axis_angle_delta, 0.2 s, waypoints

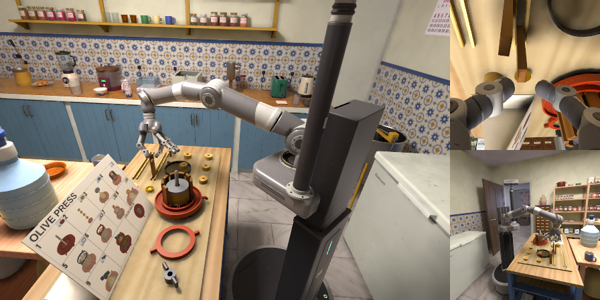R 649 376 153, -35 21 -91, -65 -76 8, 23, tips 0 -24 176, 30 125 157, 0 22 178, -30 123 159. Base. Camera -356 738 758, 66 -56 -49, -63 -77 3

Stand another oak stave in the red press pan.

position: 0.1 0.1 0.0; rotation: 0.54 -0.74 -0.39 0.4; gripper: 2.3; thumb: 0.0 0.0 0.0; index: 0.0 -0.1 0.1; middle: 0.0 -0.1 0.0; ring: 0.0 0.3 -0.3
base: 0.0 0.0 0.0
